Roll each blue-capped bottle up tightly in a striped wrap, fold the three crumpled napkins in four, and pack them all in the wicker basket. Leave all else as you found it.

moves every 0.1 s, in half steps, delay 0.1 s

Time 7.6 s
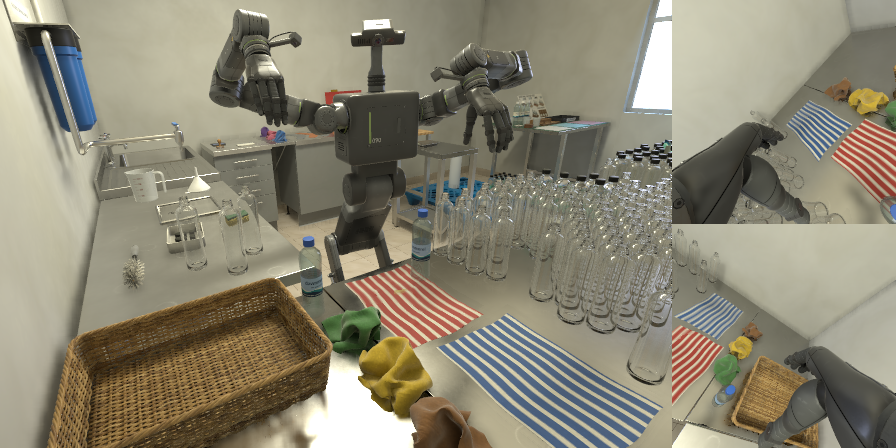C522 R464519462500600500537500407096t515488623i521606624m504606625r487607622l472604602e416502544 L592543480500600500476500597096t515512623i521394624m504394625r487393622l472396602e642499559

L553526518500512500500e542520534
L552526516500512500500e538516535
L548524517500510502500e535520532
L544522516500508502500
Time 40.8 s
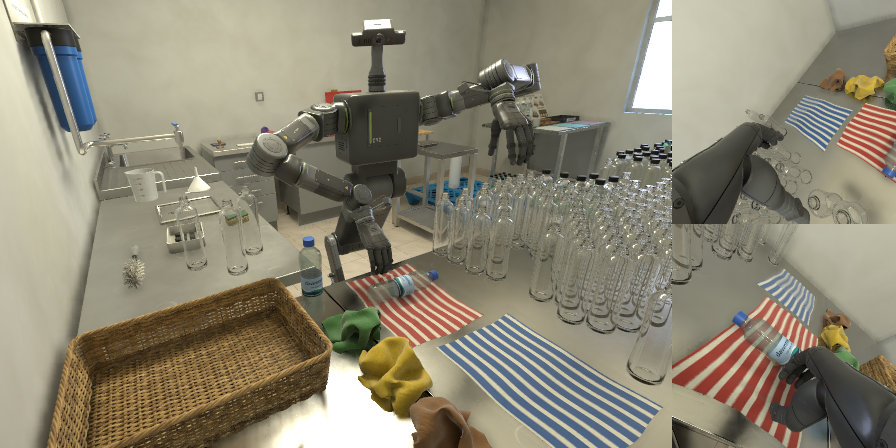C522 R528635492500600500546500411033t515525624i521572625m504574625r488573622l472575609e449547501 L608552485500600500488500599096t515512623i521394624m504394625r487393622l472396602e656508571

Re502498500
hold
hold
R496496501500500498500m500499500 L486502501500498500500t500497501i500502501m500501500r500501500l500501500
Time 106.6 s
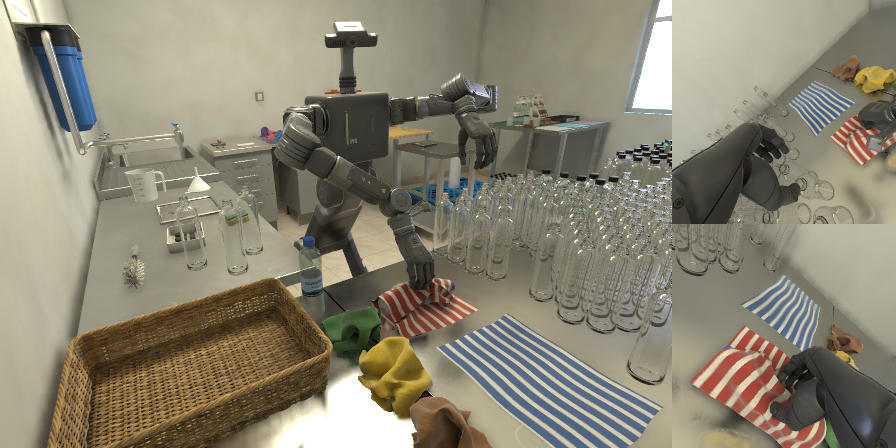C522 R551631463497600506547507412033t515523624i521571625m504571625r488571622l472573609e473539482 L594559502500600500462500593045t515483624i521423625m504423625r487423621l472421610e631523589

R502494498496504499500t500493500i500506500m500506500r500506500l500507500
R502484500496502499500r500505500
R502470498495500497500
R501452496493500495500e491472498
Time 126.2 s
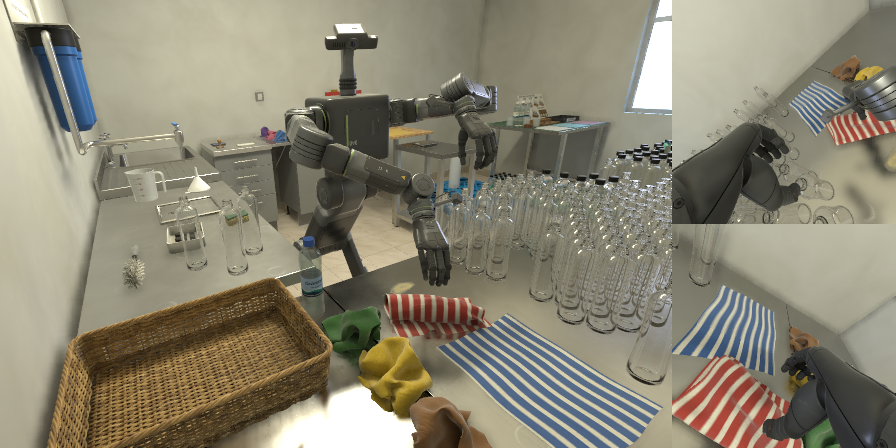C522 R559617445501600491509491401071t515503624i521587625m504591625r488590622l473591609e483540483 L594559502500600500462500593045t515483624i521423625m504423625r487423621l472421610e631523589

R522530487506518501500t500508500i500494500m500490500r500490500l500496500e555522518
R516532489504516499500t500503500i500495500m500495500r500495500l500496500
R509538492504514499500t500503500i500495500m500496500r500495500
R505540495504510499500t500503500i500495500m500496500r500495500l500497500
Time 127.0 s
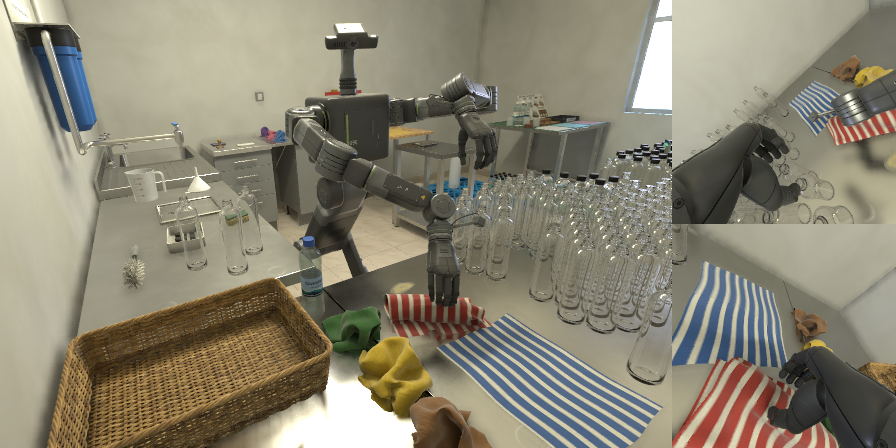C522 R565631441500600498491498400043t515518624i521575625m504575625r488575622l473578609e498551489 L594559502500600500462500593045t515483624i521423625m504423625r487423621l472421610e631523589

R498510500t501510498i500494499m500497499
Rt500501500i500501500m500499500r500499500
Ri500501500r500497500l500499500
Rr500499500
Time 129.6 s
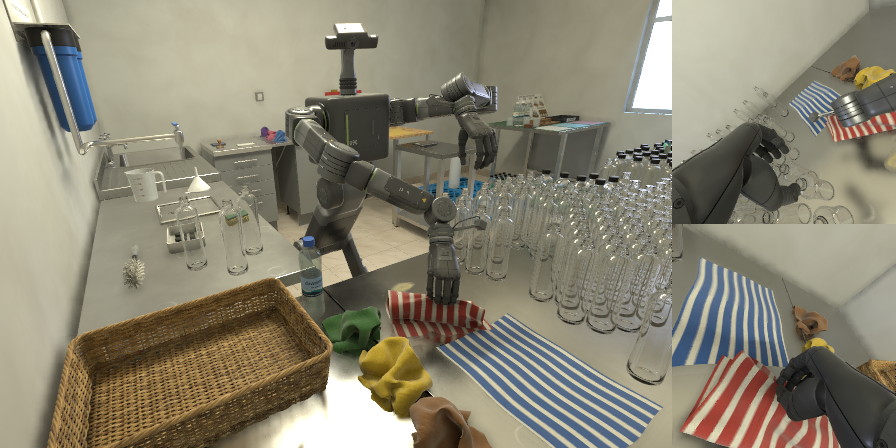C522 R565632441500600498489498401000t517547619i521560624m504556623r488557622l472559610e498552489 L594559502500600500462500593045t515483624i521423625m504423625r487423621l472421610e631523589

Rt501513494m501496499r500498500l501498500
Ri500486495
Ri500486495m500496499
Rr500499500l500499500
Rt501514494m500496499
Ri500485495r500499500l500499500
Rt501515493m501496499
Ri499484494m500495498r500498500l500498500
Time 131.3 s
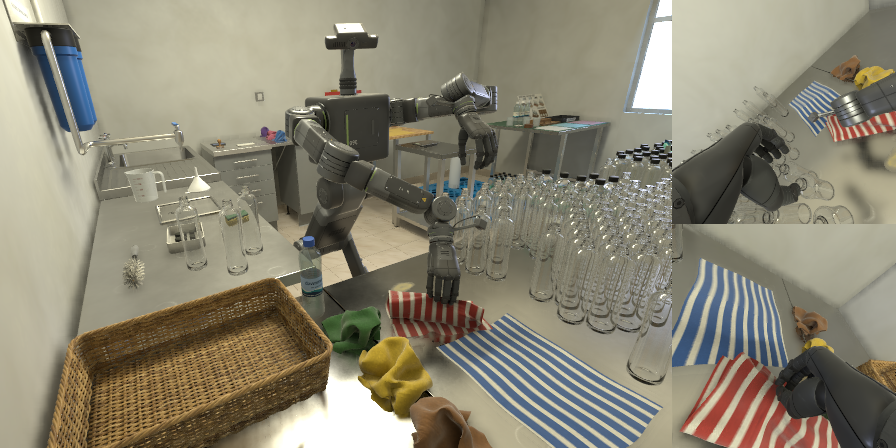C522 R565632441500600498489498401000t517547621i522558625m504554624r488551622l472553610e498552489 L594559502500600500462500593045t515483624i521423625m504423625r487423621l472421610e631523589

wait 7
R498494513500496500500
R497488523500492500500
R494484532500490500500e481480487
R493482536500490500500e479478488
R492484540500488500500e477480488
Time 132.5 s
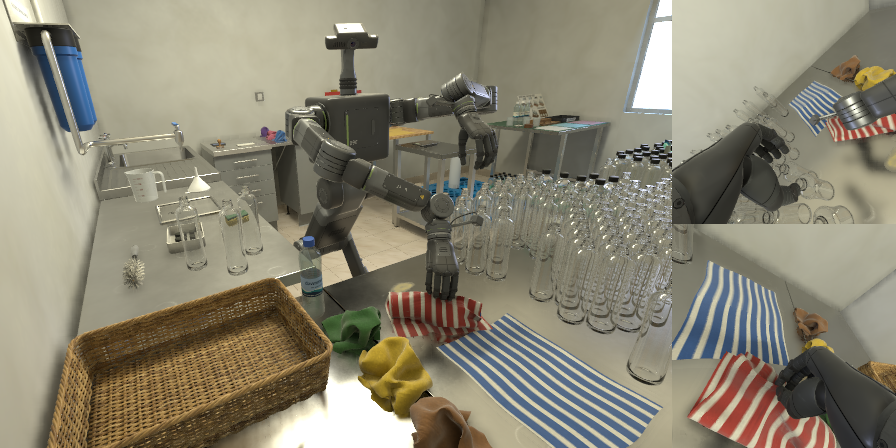C522 R565630445500600498494498400000t517547621i522558625m504553624r488551622l472553610e496550488 L594559502500600500462500593045t515483624i521423625m504423625r487423621l472421610e631523589

R490486543500488500500
R488490543500488500500
R488494543500486500500
R486496542500486500500
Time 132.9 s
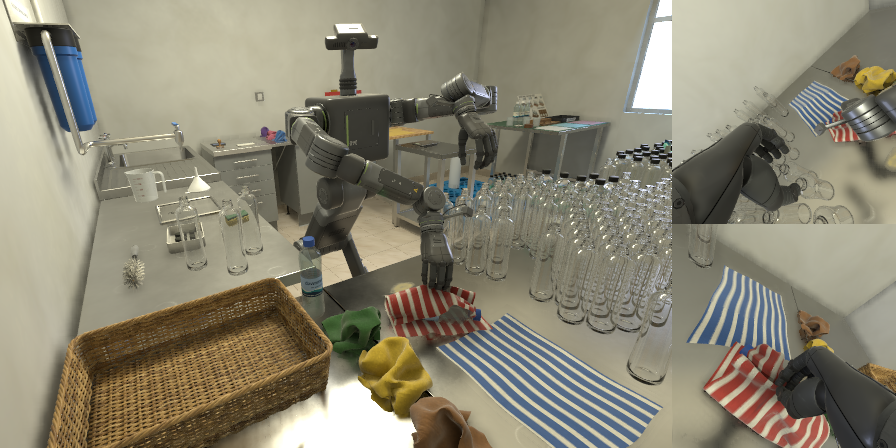C522 R564628453500600498502498400000t517547621i522558625m504553624r488551622l472553610e491546485 L594559502500600500462500593045t515483624i521423625m504423625r487423621l472421610e631523589

R484498542500486500500
R484498542502488500500
R486498542502488500500e483492495
R487498535500490500500e487492496
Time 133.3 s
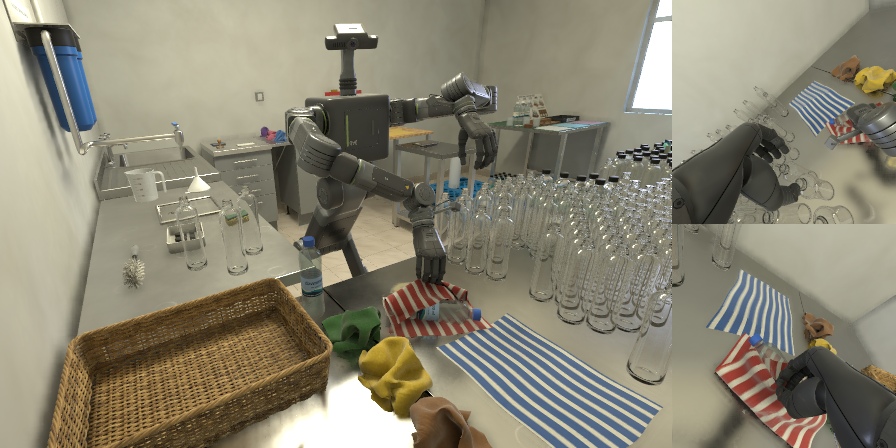C522 R561628461500600498512498401000t517547621i522558625m504553624r488551622l472553610e486546484 L594559502500600500462500593045t515483624i521423625m504423625r487423621l472421610e631523589

R489498529500492500500e491494498
R492498520
R498496509500498500500
hold
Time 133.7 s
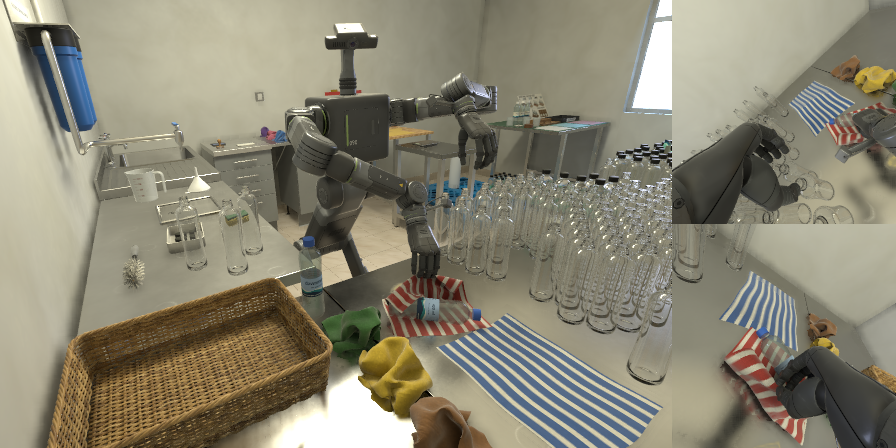C522 R559628467501600498517498401000t517547621i522558625m504553624r488551622l472553610e483544483 L594559502500600500462500593045t515483624i521423625m504423625r487423621l472421610e631523589

hold
R498498500
hold
hold
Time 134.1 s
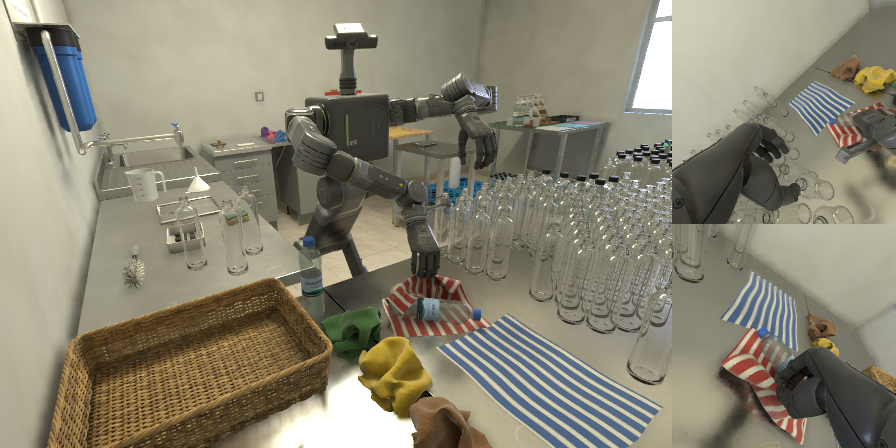C522 R559628467500600498517498402000t517547621i522558625m504553624r488551622l472553610e483544483 L594559502500600500462500593045t515483624i521423625m504423625r487423621l472421610e631523589

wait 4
R496498513500496500500
R491498524500492500500
R487500535500490500500
R486500540500488500500
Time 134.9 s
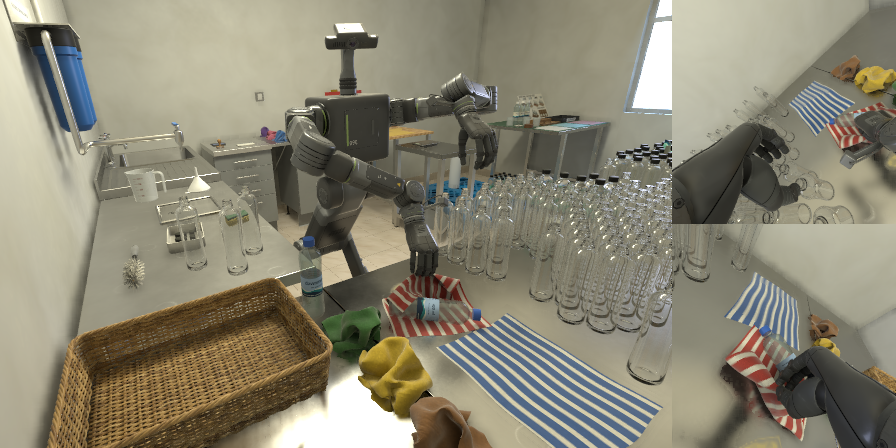C522 R558628470500600498521498402000t517547621i522558625m504553624r488551622l472553610e482544483 L594559502500600500462500593045t515483624i521423625m504423625r487423621l472421610e631523589

R484502544500486500500
R482502544500488500500e489498498
R482504542500488500500e489498498
R484504542500488500500e494500499
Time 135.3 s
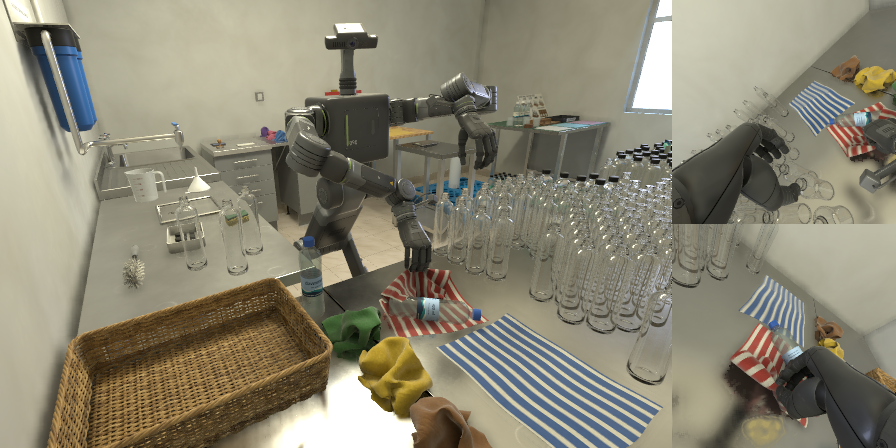C522 R555628478501600498529498404000t516547621i522558625m504553624r488551622l472553610e479544483 L594559502500600500462500593045t515483624i521423625m504423625r487423621l472421610e631523589

R484506542500490500500
R484508540500490500500
R482512540500490500500
R484512540500492500500
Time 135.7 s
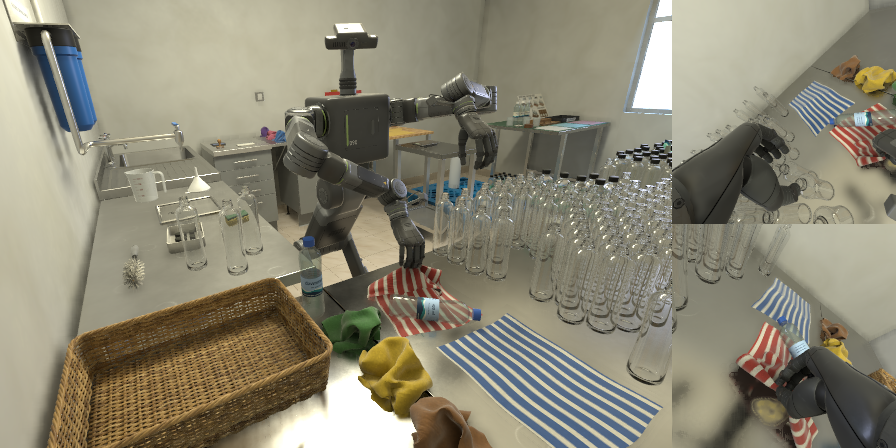C522 R552630486501600498536498407000t516547620i522558625m504553624r488551622l472553610e478545482 L594559502500600500462500593045t515483624i521423625m504423625r487423621l472421610e631523589

R485512536502494500500
R489510529502494500500
R493506518e504500501
Re506498501
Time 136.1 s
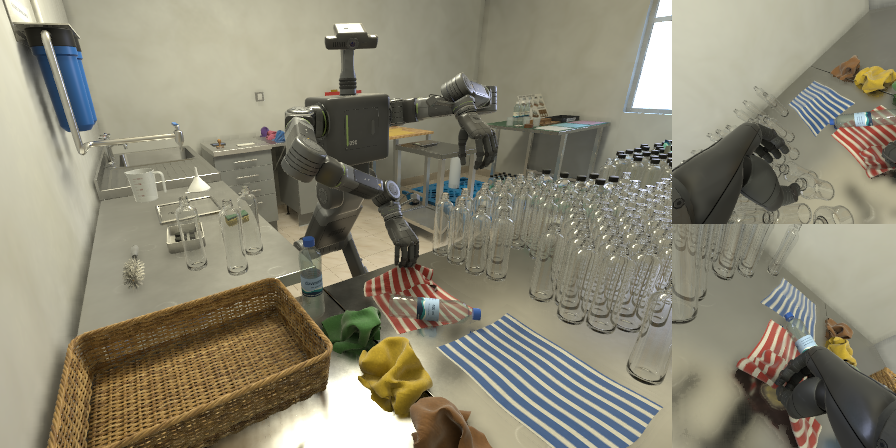C522 R549633492501600499540498409000t516547620i522558625m504554624r488551622l472553610e476548483 L594559502500600500462500593045t515483624i521423625m504423625r487423621l472421610e631523589

hold
hold
hold
hold
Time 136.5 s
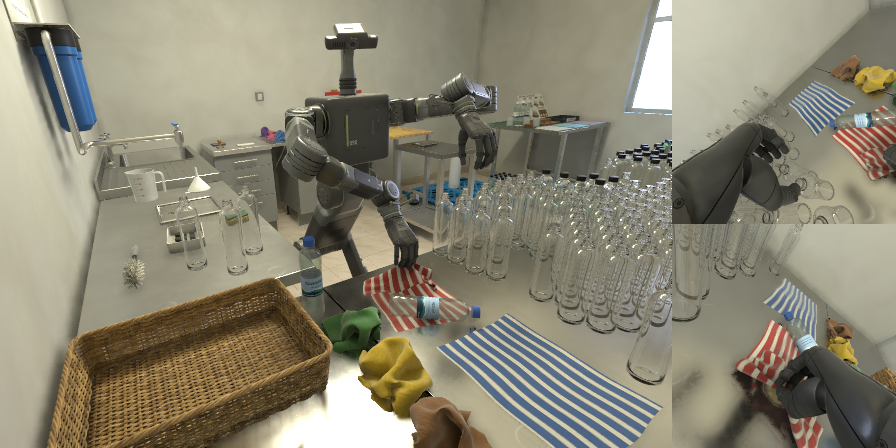C522 R549633493501600499541498409000t516547620i522558625m504554624r488551622l472553610e477547483 L594559502500600500462500593045t515483624i521423625m504423625r487423621l472421610e631523589

R497510505
R497524507
R496534509
R497530507498500500500
R497518505t501510496i498488496m501497499r500501500l500502500
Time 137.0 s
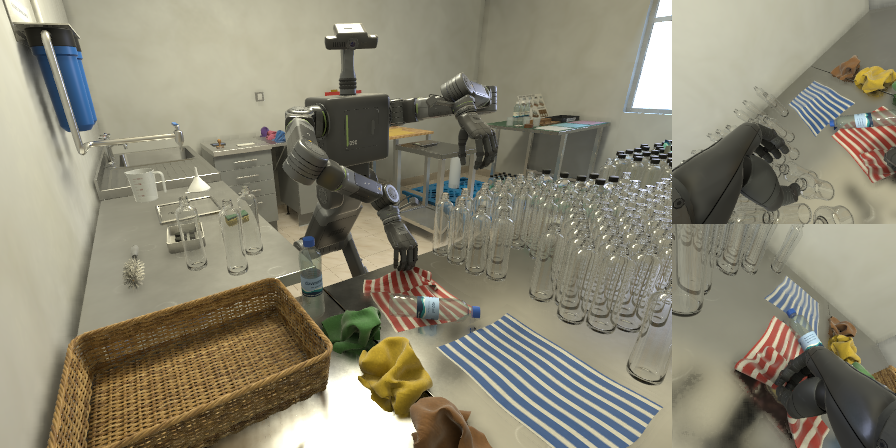C522 R549637493501600499541499409000t516547620i522558625m504554624r488551622l472553610e477550483 L594559502500600500462500593045t515483624i521423625m504423625r487423621l472421610e631523589

Rt499497501i499496498m500502500r499506500l500505500
R498496502t499488504i499501500m500506501r500507499l500507500
Rt499486504i500502500m500506501r500507500l500507500
Rt499488503
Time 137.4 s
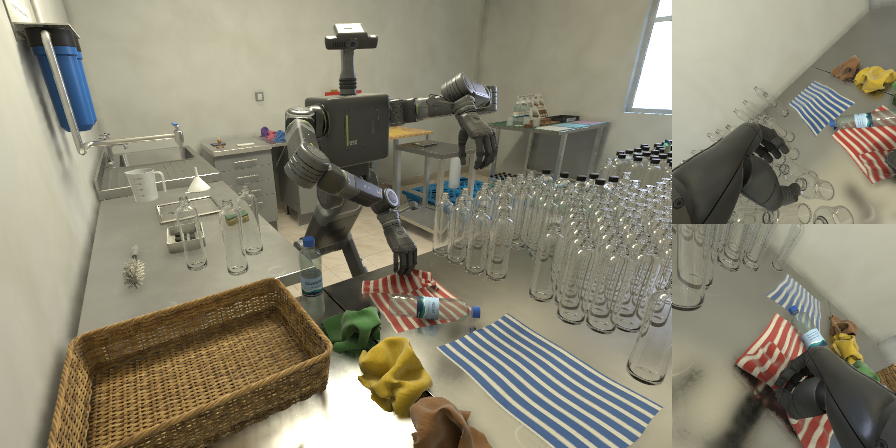C522 R548640494501600498541498409000t515543622i521557625m504556624r487556621l472557610e478552484 L594559502500600500462500593045t515483624i521423625m504423625r487423621l472421610e631523589

Rt500495500i500503500m500502500r500503500l500503500
R498496502t500497500i500503500m500503500r500503500l500503500
Rm500502500r500503500
Rt500499500
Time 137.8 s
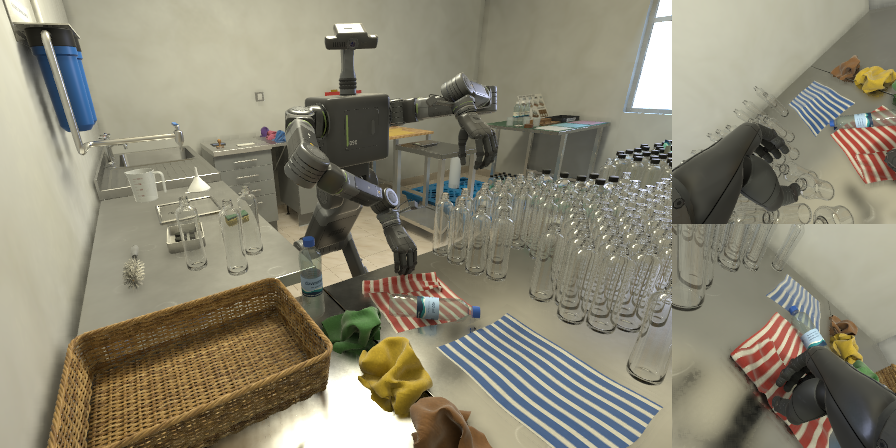C522 R548639494501600498541498409014t515532624i521561625m504561625r488561621l472563610e478552484 L594559502500600500462500593045t515483624i521423625m504423625r487423621l472421610e631523589

Rt500498500i500502500m500502500r500503500l500503500
Rt500498500i500503500m500503500
R498496502t500498500i500502500
hold
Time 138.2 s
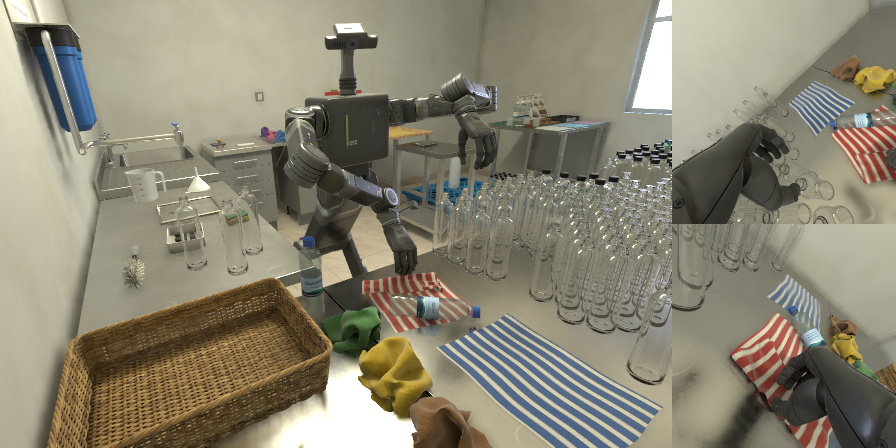C522 R548639494501600498541498409019t515530625i521564625m504564625r488565622l472566610e478552484 L594559502500600500462500593045t515483624i521423625m504423625r487423621l472421610e631523589

Rt500498500i500502500m500502500r500502500l500502500
Rt500497500i500503500m500503500r500503500l500503500
Rm500502500
R498496502
R498494502t500498500i500502500m500502500r500502500l500502500
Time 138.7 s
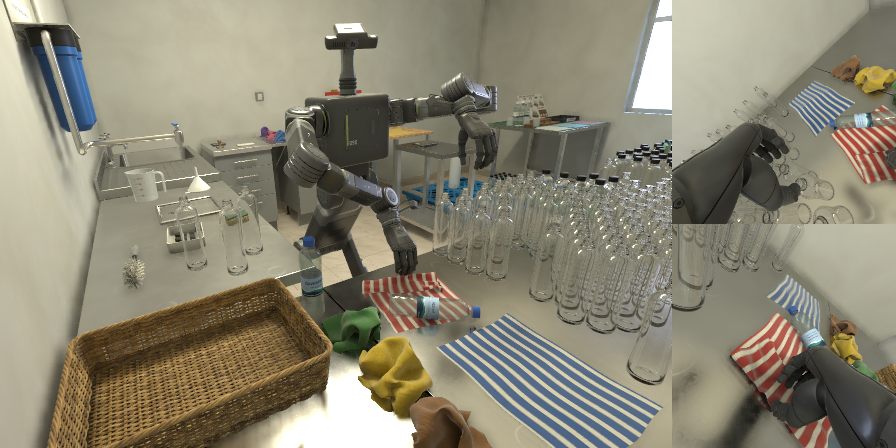C522 R548639494501600498541498409025t515527625i521567625m504567625r488567622l472569610e478552484 L594559502500600500462500593045t515483624i521423625m504423625r487423621l472421610e631523589

R500486500t500498500i500502500r500502500l500503500e504486497
R500474498500502500500m500502500r500502500
R500462498t501495500i500504500m500505500r500505500l500505500
R499456496500504500500t501498500i500502500m500502500r500502500l500502500
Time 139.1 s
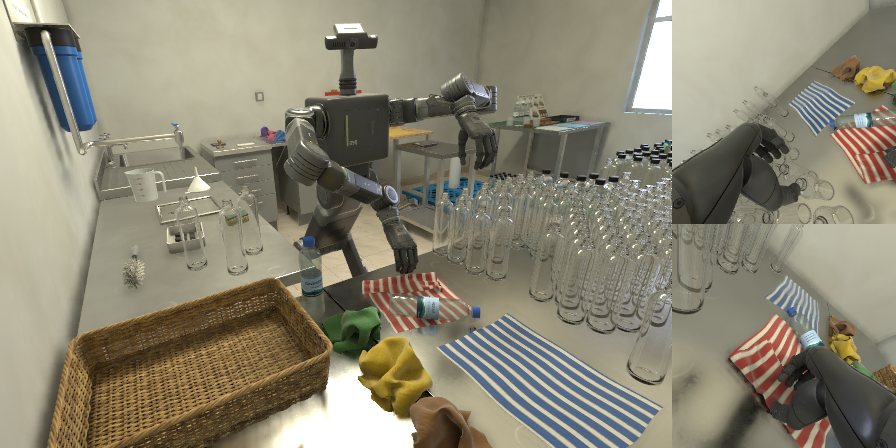C522 R548637494501600498540498408029t514525624i521569625m504569625r488570622l472572610e478550483 L594560502500600500462500593045t515483624i521423625m504423625r487423621l472421610e631523589

R500454492500506500500t500493500i500507500m500506500r500506500l500506500
R500456488500508500500t500498500i500502500m500502500r500502500l500501500
R498462482500512500500t500493500i500506500m500506500r500506500l500506500
R497470476500514500500t500498500i500501500m500501500r500501500l501501500e500478498
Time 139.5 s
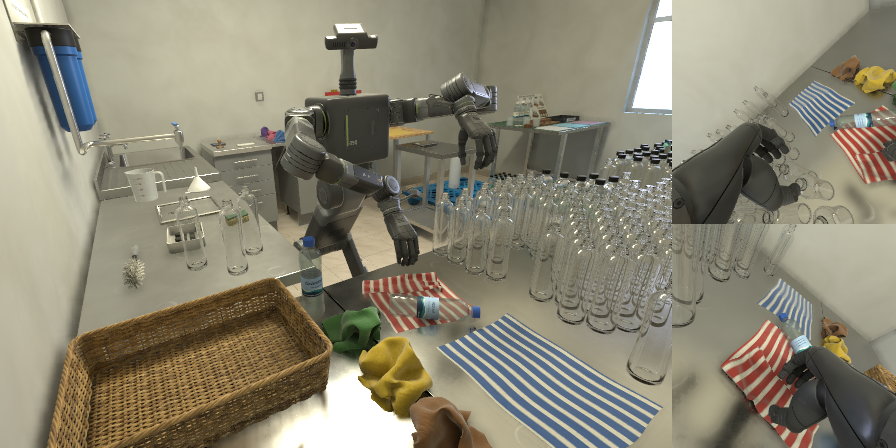C522 R548628492501600498537498407040t515519625i521575625m504575625r488575622l472577610e476545482 L594559502500600500462500593045t515483624i521423625m504423625r487423621l472421610e631523589

R496478472500516500500t500493500i500506500m500506500r500506500l501506499
R498484468500518500500t500498500i500502500m500502500r500502500l500502499
R496488468500520500500t500494500i500507500m500507500r500507500l500507500
R496490468500520500500t500499500i500502500m500502500r500502500l500502500
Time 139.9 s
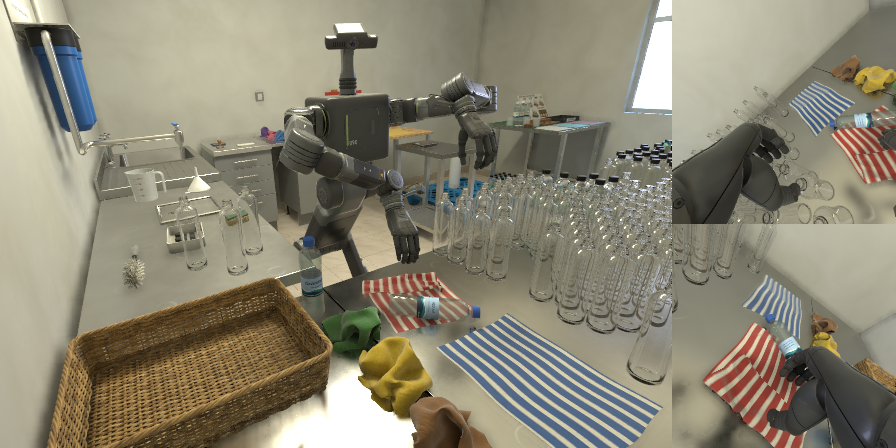C522 R548624487501600498526498404050t515514625i521579625m504579625r488580622l473582609e475542482 L594559502500600500462500593045t515483624i521423625m504423625r487423621l472421610e631523589

R496492468500518500500t500494500i500506500m500506500r500506500l500506500
R496494468500518500500t500498500i500501500m500501500r500501500l500501500
R496494468498518500500t500493500i500506500m500506500r500506500l500505499
R496494468498518500500t500497500i500502500m500502500r500502500l500501500
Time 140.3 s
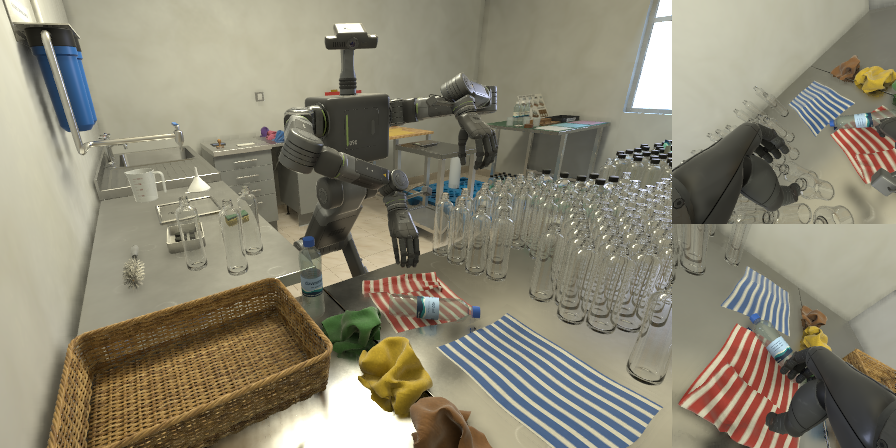C522 R547622480501600499513499401060t515510625i521584626m504584625r488585622l472588609e475542482 L594559502500600500462500593045t515483624i521423625m504423625r487423621l472421610e631523589

R496496468500518500500t500493500i500507500m500507500r500507500l501504499
R496496470500518500500t500497500i500503500m500503500r500503500l500502499
R494496473500516500500t500493500i500507500m500507500r500507500l500506497
R496498478500512500500t500489500i500511500m500511500r500510500l499510496
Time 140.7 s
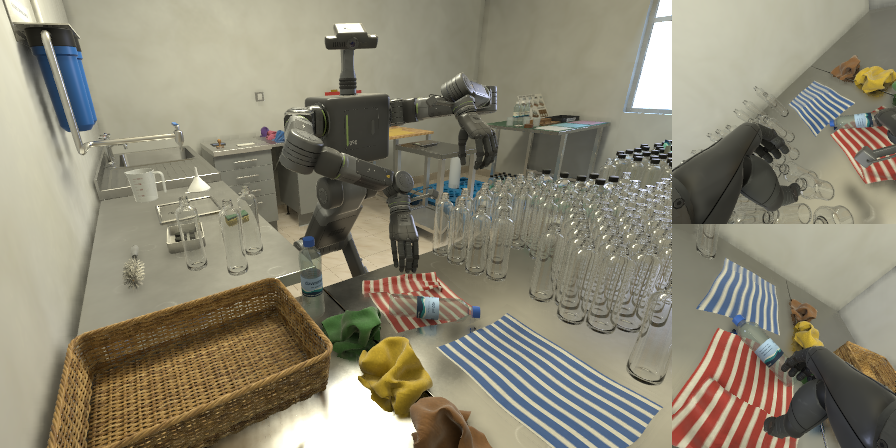C522 R546622473500600498501498400072t515504625i521590626m504590626r487591622l473591609e475542482 L594559502500600500462500593045t515483624i521423625m504423625r487423621l472421610e631523589

R498498488r500510500
R499498496l499506497e508494500
Rl500503498
hold
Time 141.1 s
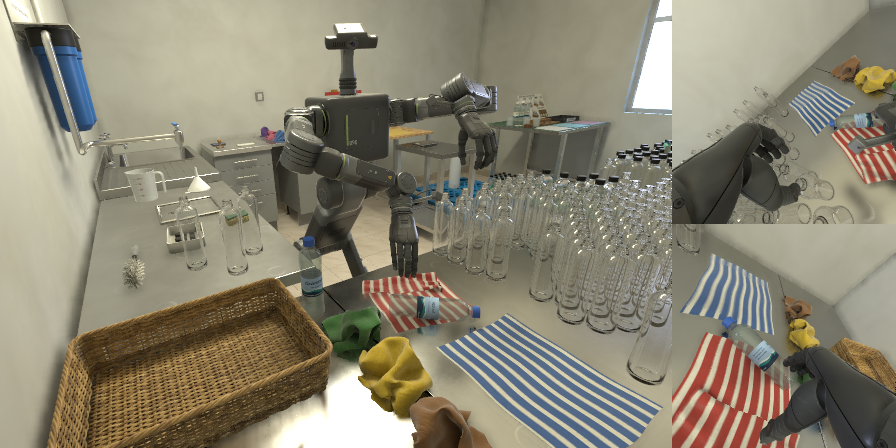C522 R546622470500600499495499400093t515493625i521601626m504601626r487601622l472599605e476542482 L594559501500600500462500593045t515483624i521423625m504423625r487423621l472421610e631523589

hold
B504499500
B514497500
R500500500500502500500 B527494500
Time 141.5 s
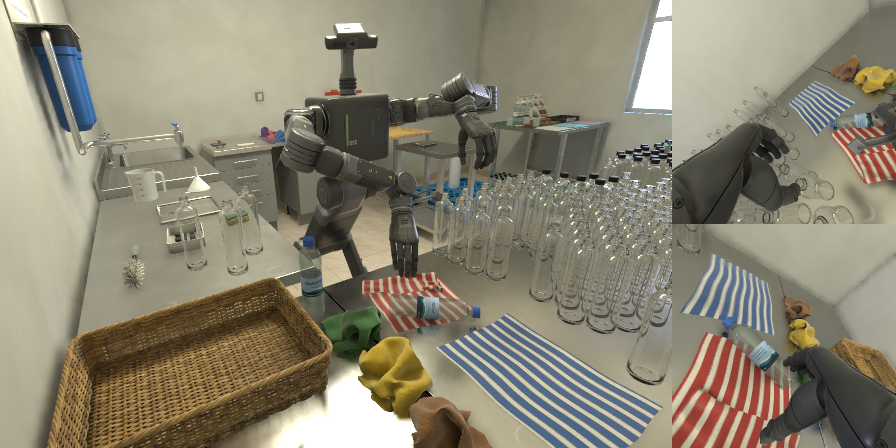C522 R546622470500600498495498400094t515493624i521601626m504601626r487602622l473597606e476542481 L594559502500600500462500593045t515483624i521423625m504423625r487423621l472421610e631523588

B539491500
B544490500
R502502491 B542491500
B533493500
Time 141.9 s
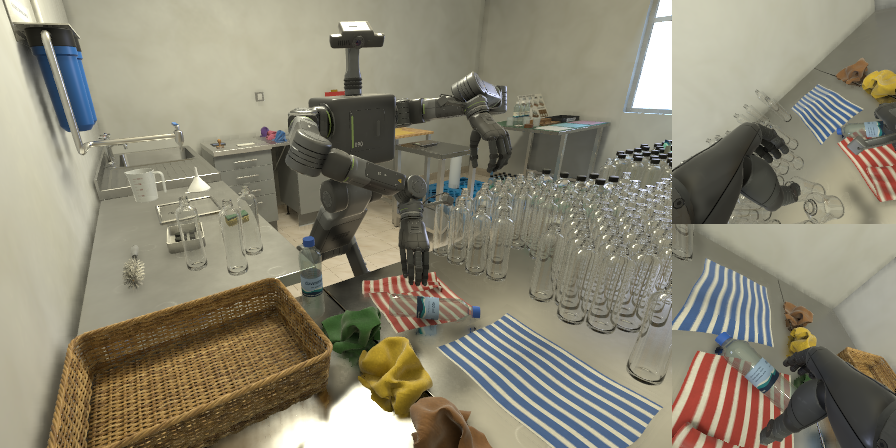C522 R552622456500600498494498400094t515493624i521601626m504601626r487602622l473597606e482542468 L600559487500600500462500593045t515483624i521423625m504423625r487423621l472421610e636524574

B521495501
hold
hold
hold
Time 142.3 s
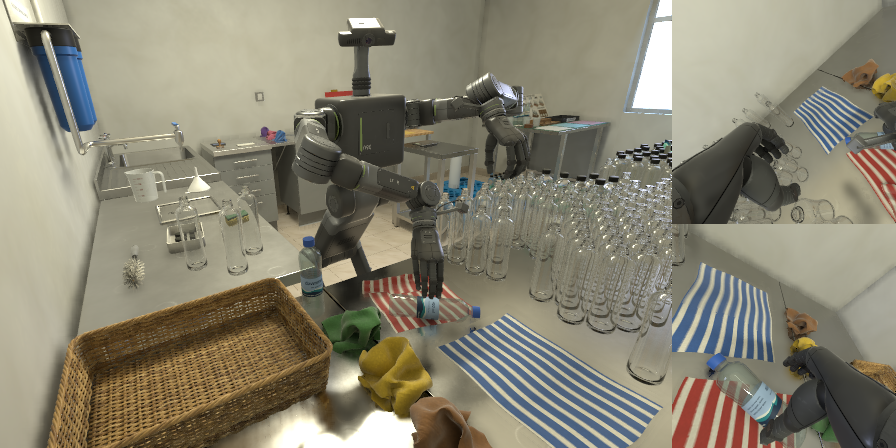C522 R556622446500600499495499400094t515493624i521601626m504601626r487602622l473598606e485541458 L604560477500600500462500593045t515483624i521423625m504423625r487423621l472421610e640523566

hold
hold
hold
hold
